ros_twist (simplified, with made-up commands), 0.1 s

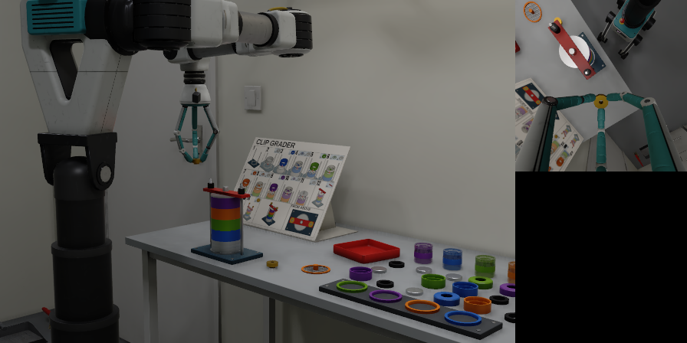R 531 52 1051, 0 0 -100, -9 100 0, 24, tips 0 -19 198, 16 9 199, -16 9 199. Base. Camera -1041 -951 1283, 88 45 -14, 46 -89 -1

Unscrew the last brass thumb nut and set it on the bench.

twist: {linear: {x: 0.020, y: 0.049, z: -0.008}, angular: {x: -0.01, y: -0.01, z: -2.00}}
gripper: {position: 0.010}
thumb: {thumb_x: 0.000, thumb_y: 0.000, thumb_z: 0.000}
index: {index_x: 0.000, index_y: 0.000, index_z: 0.000}
middle: {middle_x: 0.000, middle_y: 0.000, middle_z: 0.000}
cmd_vel: {linear: {x: 0.000, y: 0.000}, angular: {z: 0.00}}
